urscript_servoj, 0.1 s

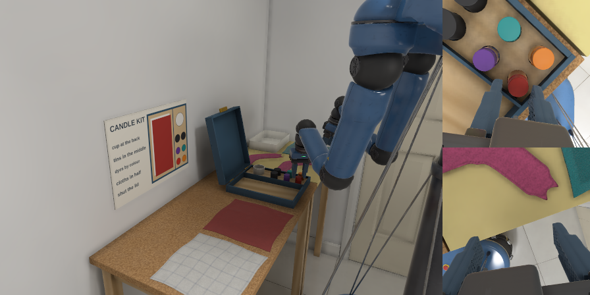R joints 33 3 119 8 -111 -31, 427 -402 132, 25 0 -97, 4 -100 1, 87. L joints -44 15 94 0 -98 -2, 421 -122 71, 12 -13 -98, -73 -68 0, 35. Torso joints 683. Base. Camera -150 1036 626, 63 -71 -33, -75 -66 0
servoj([0.5694, 0.0609, 2.0850, 0.1476, -1.9300, -0.5460]) # right
rq_move(18) # right
servoj([-0.7766, 0.2545, 1.6380, 0.0077, -1.7165, -0.0406]) # left
rq_move(161) # left
set_torso([0.683])
set_base([0.000, 0.000, 0.0000])

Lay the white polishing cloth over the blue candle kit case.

servoj([0.4729, 0.0163, 2.1276, 0.1286, -1.9345, -0.5466]) # right
rq_move(124) # right
servoj([-0.7520, 0.2296, 1.7240, 0.0005, -1.7874, 0.0473]) # left
set_base([0.000, 0.000, -0.0001])
